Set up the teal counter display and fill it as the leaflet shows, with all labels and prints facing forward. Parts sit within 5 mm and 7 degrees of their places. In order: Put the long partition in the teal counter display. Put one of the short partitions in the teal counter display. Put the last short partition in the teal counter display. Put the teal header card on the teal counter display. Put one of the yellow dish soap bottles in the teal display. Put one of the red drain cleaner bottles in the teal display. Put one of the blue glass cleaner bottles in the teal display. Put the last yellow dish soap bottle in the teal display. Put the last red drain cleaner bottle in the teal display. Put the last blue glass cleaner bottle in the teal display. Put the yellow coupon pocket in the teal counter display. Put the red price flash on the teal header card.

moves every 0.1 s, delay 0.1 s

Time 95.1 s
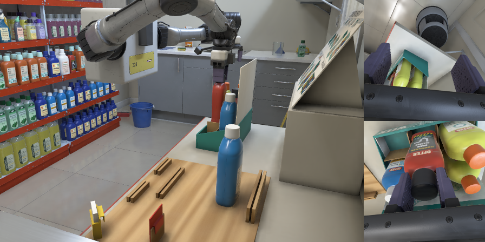C519 R536564541500600500541500591036e497490475 L554554622500600500600500505094e536527699

R500518500
R500512500
R500507500e502501503
R500504500
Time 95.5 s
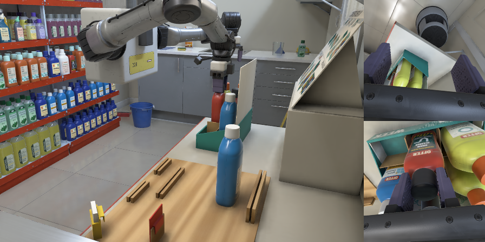C519 R536571541500600500541500591036e499493475 L554554622500600500600500505094e536527699

R500502500
R500503500500500500516
hold
hold
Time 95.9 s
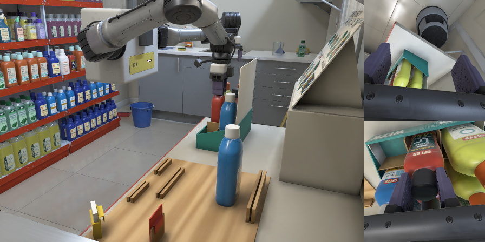C519 R536573541500600500541500591036e499494476 L554554622500600500600500505094e536527699

hold
hold
hold
R500498500
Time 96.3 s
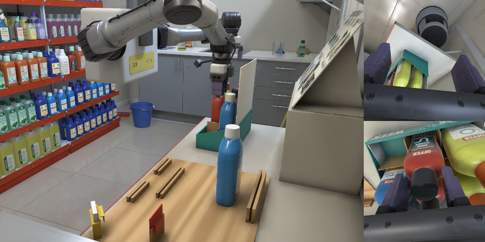C519 R536573541500600500541500591052e499494475 L554554622500600500600500505094e536527699

R500488500
R500478498500500500508
R498474487
R496475474
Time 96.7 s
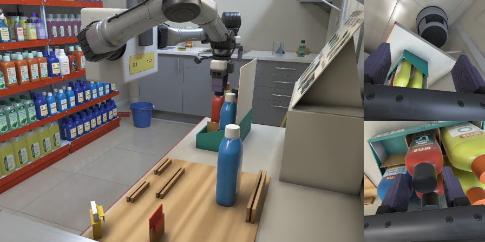C519 R536566540500600500541500591052e496490473 L554554622500600500600500505094e536527699

R493485459500499500500e472494470
R491495448e467500464
R490500443e464506462
R490500441e462509464
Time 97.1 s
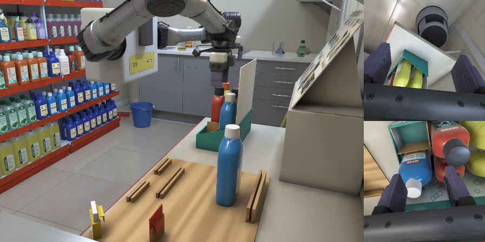C519 R532561521500600500540500592060e482490458 L554554622500600500600500505094e536527699

R490500441499499500500e461510467
R492500442e462510471
R494500442e464510476
R496500441500499501500e466511479
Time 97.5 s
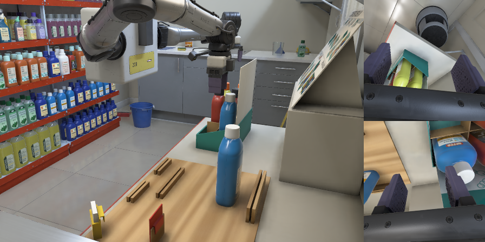C519 R529561495501600500539500592060e465494445 L554554622500600500600500505094e536527699

R498500440e469513482
R501499441e474511486
R503500442e478510489
R503499441499499500500e483509492
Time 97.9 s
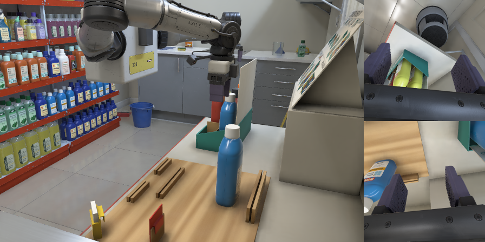C519 R528561470500600501538500593060e453499438 L554554622500600500600500505094e536527699

R504499440e487508494
R504499441e492509495
R504499443e496507497
R503499447500499500500e499506498
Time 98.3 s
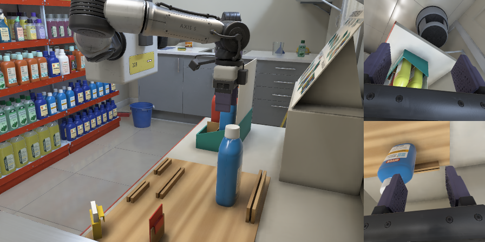C519 R529561444500600500537500593060e449503436 L554553622500600500600500505094e536527699

R503499459e502505499
R503500472e503503500
R502500487
hold
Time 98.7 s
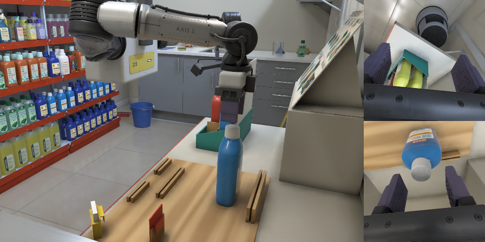C519 R530560428500600501536499593060e449505436 L554554622500600500600500505094e536527699

R501500500
hold
R500501500
R500507500
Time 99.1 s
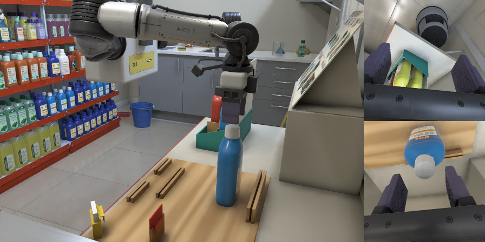C519 R530560428500600500536500593060e450505436 L554554622500600500600500505094e536527699

R500514500
R500519500
R500520500499501499500
R500518500
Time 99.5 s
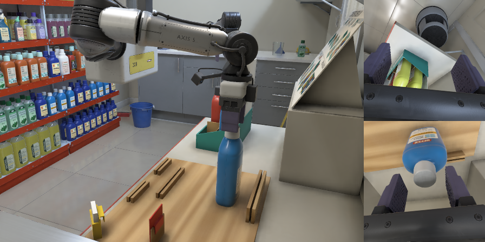C519 R530568428500600500537500593060e450508435 L554554622500600500600500505094e536527699

R501515501500500500500
R501508500
hold
R500500500
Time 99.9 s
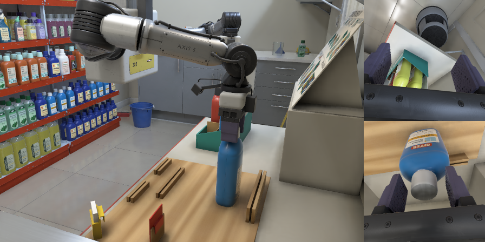C519 R531572428500600500537500593060e451510435 L554554622500600500600500505094e536527699

R500500500500500500460
R500500500500500500460
R500500500500500500460
R500500500500500500460
R500500500500500500460
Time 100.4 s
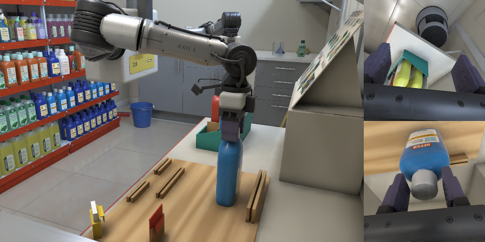C519 R531572428500600500537500593042e451510435 L554554622500600500600500505094e536527699

R500500500500500500462
hold
hold
R499499501
R499493507
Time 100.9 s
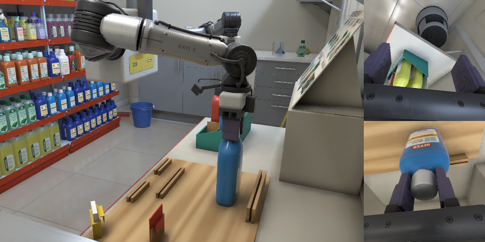C519 R530572428500600500537500593035e450510435 L554554622500600500600500505094e536527699

R498486515e496491501
R496480530e495485502
R494478543
R493479550500501500500
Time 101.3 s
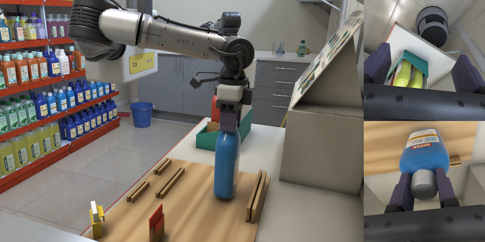C519 R529567437500600499537501593035e448505436 L554554622500600500600500505094e536527699

R492480551
R492480551
R493480552e504485505
R493480552501501500500e507482507
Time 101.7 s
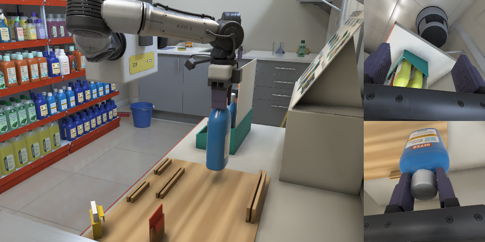C519 R525559459500600499538501593035e448500437 L554554622500600500600500505094e536527699

R492480552e509482509
R492481552e512483510
R492481552e515481512
R493480552e517479515
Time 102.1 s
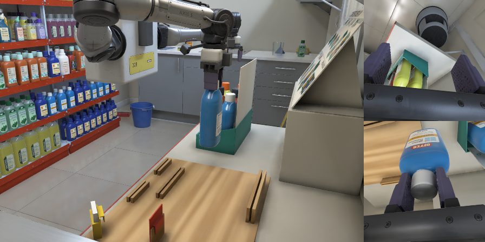C519 R522551482500600500539500592035e453492441 L554554622500600500600500505094e536527699

R494482552500501500500e520479517
R499486553e526480521
R505492553e533481525
R514502550e539487529
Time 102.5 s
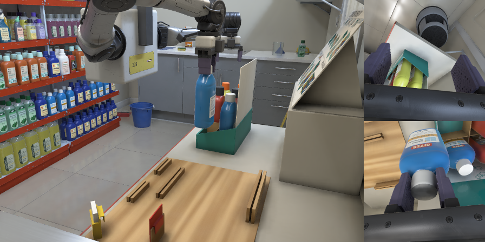C519 R520545505500600500539500592035e464484450 L554554622500600500600500505094e536527699

R520510544e541494529
R517516529e532502521
R510516514e519505510
R504511503500501500500e508504504
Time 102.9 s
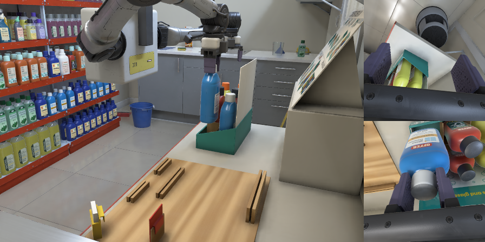C519 R526551520500600500539500592035e478483459 L554553622500600500600500505094e536527699

hold
hold
hold
R501498500
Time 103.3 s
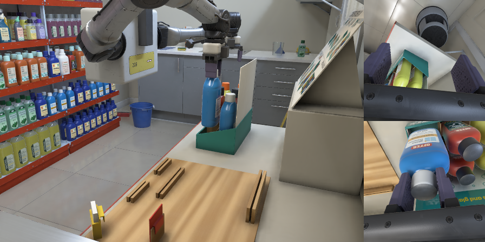C519 R527553521500600500540500592035e478484459 L554554622500600500600500505094e536527699

hold
R501498500
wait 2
R501507500
R501517499
R500523499
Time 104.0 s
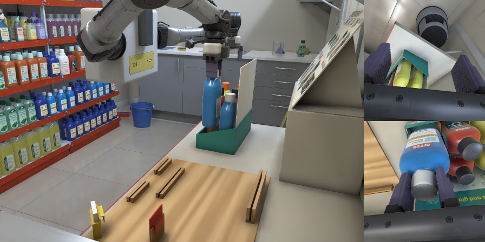C519 R527555521500600500540500592035e480486459 L554554622500600500600500505094e536527699

R500523500
R500524500
R501523500e508509502
R500517500
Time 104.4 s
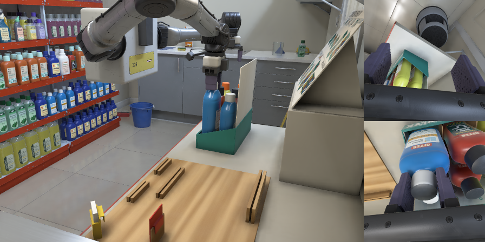C519 R527567521500600500540500592035e483491459 L554554622500600500600500505094e536527699

R500510500
R500506500
R500504500
R501502500
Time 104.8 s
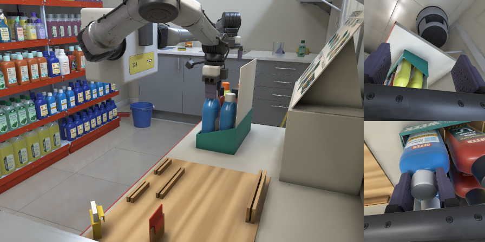C519 R527572521500600500540500592035e485493459 L554554622500600500600500505094e536527699

R500502500500499500517
hold
R500500499500500500500
hold
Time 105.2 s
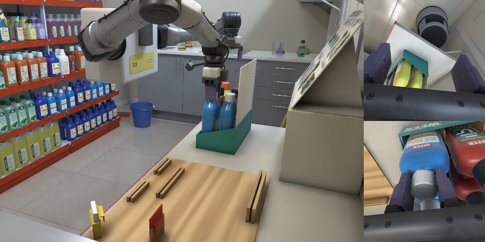C519 R527573521500600500539500592043e485493459 L554554622500600500600500505094e536527699

hold
hold
R500498500
R500488500
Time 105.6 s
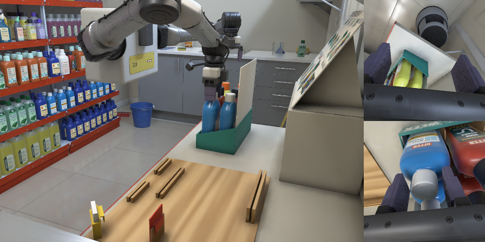C519 R527573521500600500540500592052e485493459 L554554622500600500600500505094e536527699

R499478499500500500509
R494476489500498499500
R486482477499496499500e472491482
R478494463499494498500e462499473
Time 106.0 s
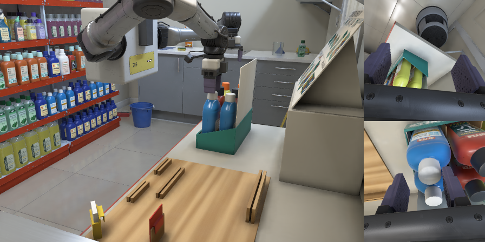C519 R525564516501600499537500593054e477489455 L554553622500600500600500505094e536527699

R473507454499492498500e455510467
R470513451499491498500e449517466
R470513450499491498500e444520468
R471512450499492497500e440531469
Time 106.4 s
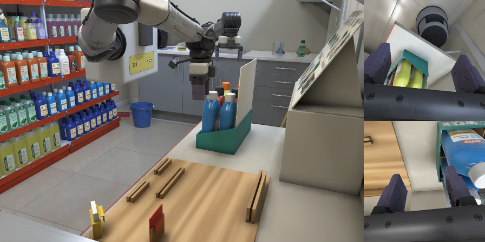C519 R512568495505600499525500597061e455496441 L554554622500600500600500505094e536527699

R471512450499492497500e437537473
R470513451499491497500e434542479
R470513451499491498500e435540487
R471513450499492498500e434535494
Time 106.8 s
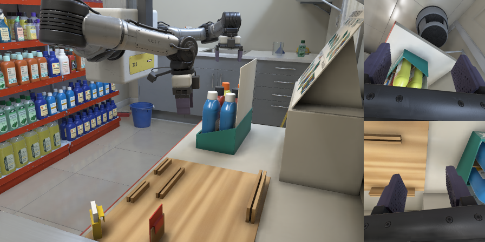C519 R499573473510600499512500599061e427513431 L554554622500600500600500505094e536527699

R471512450499492497500e438531502
R471512450499492497500
R471512450500491497500
R471513450500491497500
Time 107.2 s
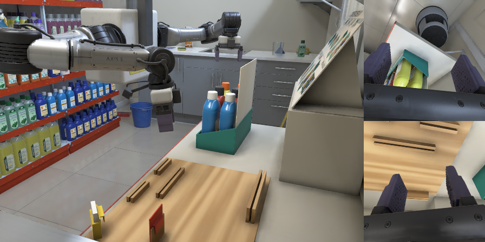C519 R487578452514599501499499600061e400527434 L554554622500600500600500505094e536527699

R471513450499492498500
R471512450499492498500
R471512450500491497500
R471512450500491497500e475516514
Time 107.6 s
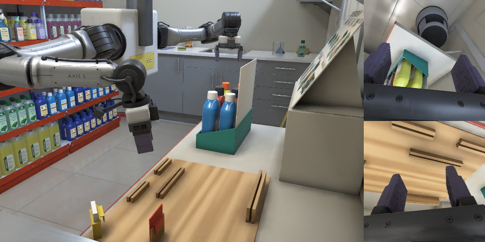C519 R474584430518598503485500599061e384535440 L554554622500600500600500505094e536527699

R471512450500492497500e483514511
R471512450500492497500e488509508
R471512450500491498500e494504504
R472511452500492498500e499502501
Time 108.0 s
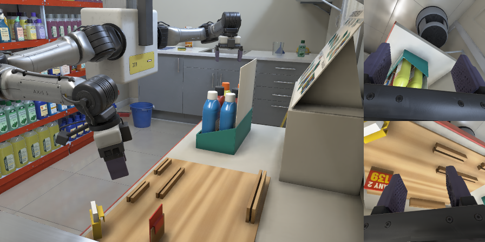C519 R461590409522597507473499596061e379540444 L554554622500600500600500505094e536527699

R474510455500493497500e503500498
R481508465500494498500e505500497
R488505476500496499500e505498497
R495502488
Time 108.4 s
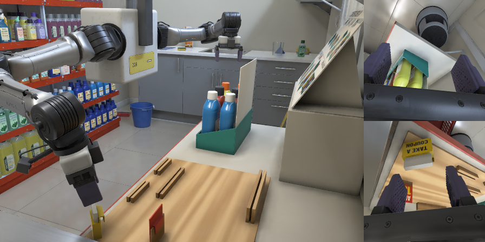C519 R451593394524597510464500593061e380540443 L554554622500600500600500505094e536527699

hold
hold
hold
R501505499
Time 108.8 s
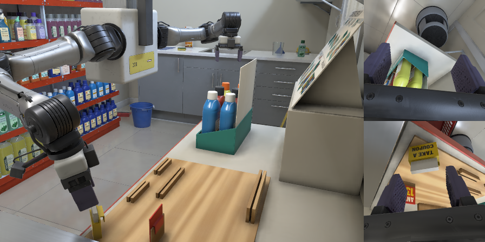C519 R451593393524597509464500593061e380540443 L554554622500600500600500505094e536527699

R500512499
R500515500
R500514501e502493498
R500514500e503490497
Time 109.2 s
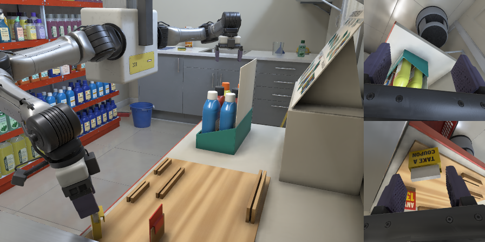C519 R451599393524597509464500593061e381538442 L554554622500600500600500505094e536527699

R500515499e504491497
R501514500e506492496
R500514501e506492496
R500514500e505494497
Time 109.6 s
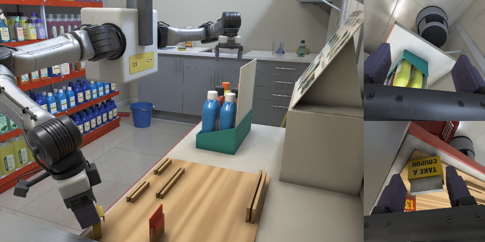C519 R451605393524597509464500593061e383534441 L554553622500600500600500505094e536527699

R500512500500500499460e505498497
R500507500499500500460e503499498
R500502500499500500460
hold
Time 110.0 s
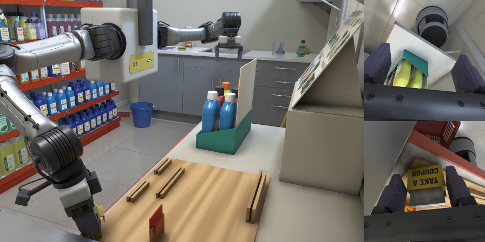C519 R451609393524597509464501593061e385533440 L554554622500600500600500505094e536527699

hold
R500500500500500500490
R501499501500500500490
R504492504500501500490
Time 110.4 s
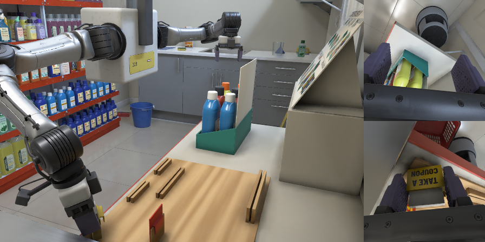C519 R452609393524597509464501593055e384533440 L554554622500600500600500505094e536527699

R509486511501502500500
R520485524501505500500
R530487536500508500500
R535489545500510500500
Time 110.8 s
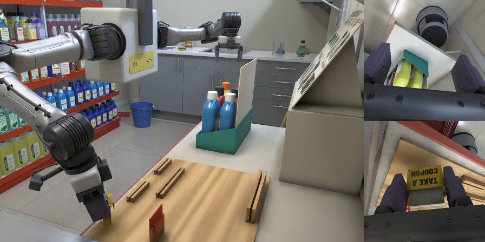C519 R460603402525597507471500596055e383533441 L554554622500600500600500505094e536527699

R535491549501510500500
R532493551501510500500e506500497
R530495553500511500500e510500495
R528498554500511499500e514499494
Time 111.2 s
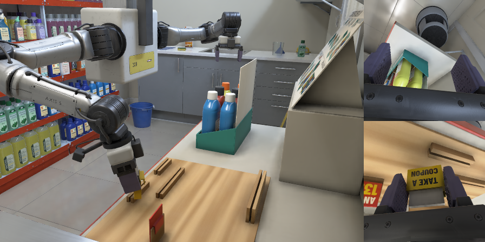C519 R474600424525597503487501599055e385532440 L554554622500600500600500505094e536527699

R527500555501510499500
R527500555501510500500
R526500555501510500500
R526500555501510500500
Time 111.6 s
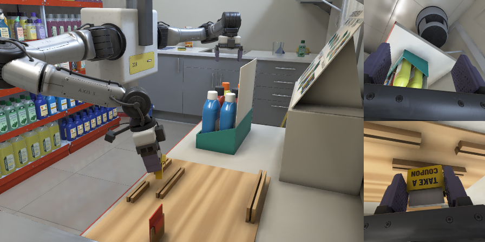C519 R485600448526597499502500600055e397530435 L554554622500600500600500505094e536527699

R526500555500510500500
R526500555500510500500e559493488
R524501555501510500500e565493493
R521502557501510500500e570496497
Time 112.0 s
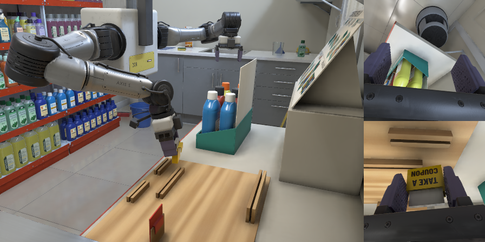C519 R496600472525597495516500599055e422527430 L554554622500600500600500505094e536527699

R517505558500510500500e572502504 Le500500501
R512507559500510500500e573508510
R506509560501509500500e570515516
R504508560501508500500e570519524
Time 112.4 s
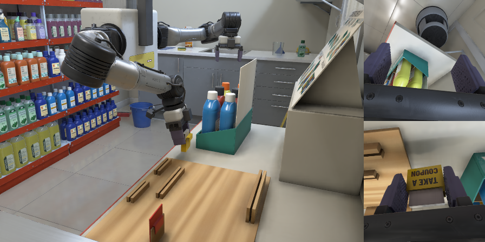C519 R502603498524597492530501595055e453531434 L554554622500600500600500505094e536527699

R505508559501508500500e570519531
R511506559500506500500
R516503558500504500500
R520499557e557513547
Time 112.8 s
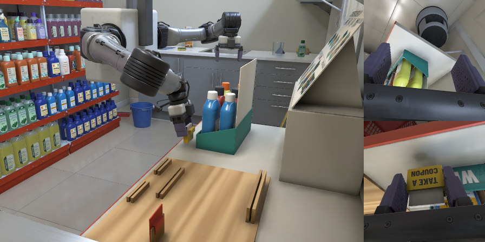C519 R506605524523597490539501592055e483539450 L554554622500600500600500505094e536527699

R522498554e550507548 L500500500
R524498545
R525498534501501500500
R523498522
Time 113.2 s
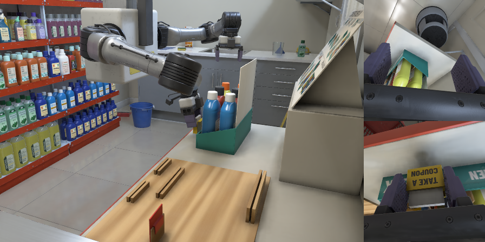C519 R516604543523597490540500592055e500542468 L554554622500600500600500505094e536527699

R519499513500500499500
R512499506
hold
R500500500
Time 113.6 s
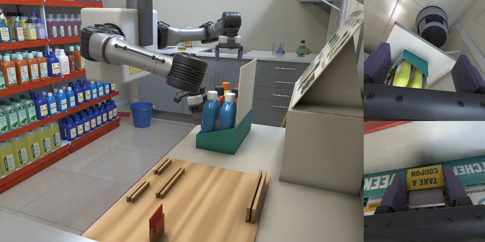C519 R522604547524597490540500592055e503542472 L554554622500600500600500505094e536527699

hold
R500500500
hold
R501500499
R503501498499500500500
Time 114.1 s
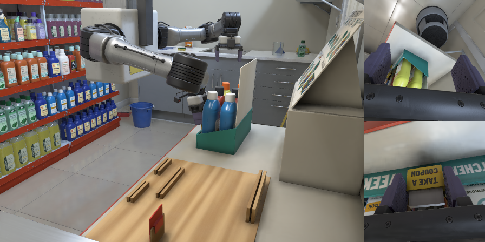C519 R522604547524597490540500592055e503542472 L554554622500600500600500505094e536527699

R504502498
R503503499
R502504499
R501505499
